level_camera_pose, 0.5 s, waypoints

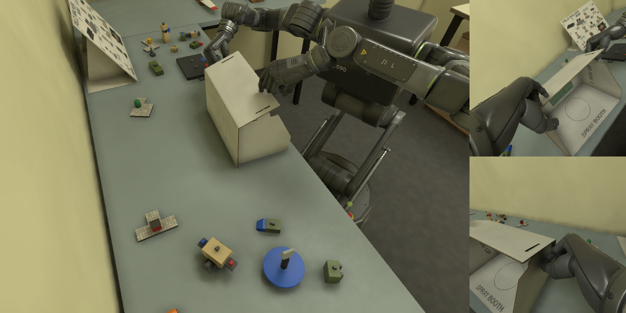R -43 573 897, 21 75 -62, -84 -18 -51, 0, tips 15 40 124, 18 51 125, 6 44 69, -10 41 61, -21 40 55. L 109 505 700, -21 96 20, 98 21 2, 34, tips 15 -13 124, 15 -81 125, 6 -44 74, -10 -40 66, -21 -39 60. Base. Camera 714, 0 74 67, 100 0 0
R489643474521575438416482449000t500500500i500500500m500500500r500500500l500500500 L527626425479596520598521502034t500500500i500500500m500500500r500500500l500500500 B500500500

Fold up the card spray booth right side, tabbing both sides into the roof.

R489644474521576438415483450001t500505498i500499499r500500501l500500501 L528630425479596520598521501033i501500500
